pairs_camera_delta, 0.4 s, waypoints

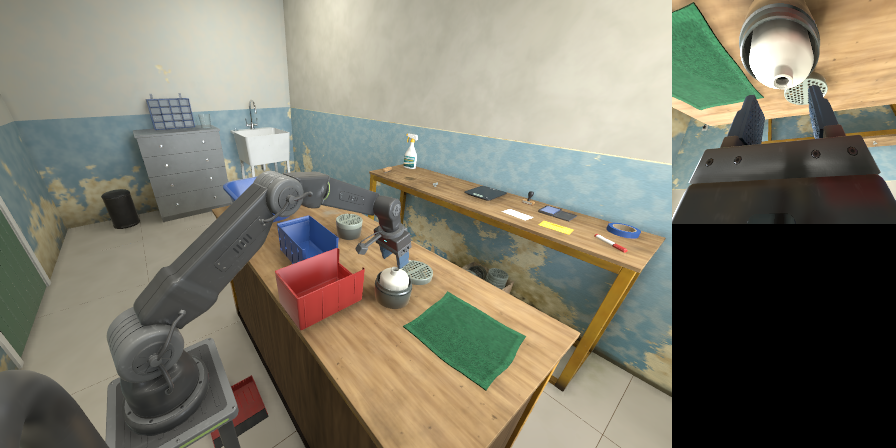R 179 101 843, 23 79 57, -57 -37 73, 54. Camera 636, 0 -89 -46

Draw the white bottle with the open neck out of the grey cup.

position x=+1 y=+4 z=+2 rotation rx=+0.5 ry=+0.0 rz=+0.0
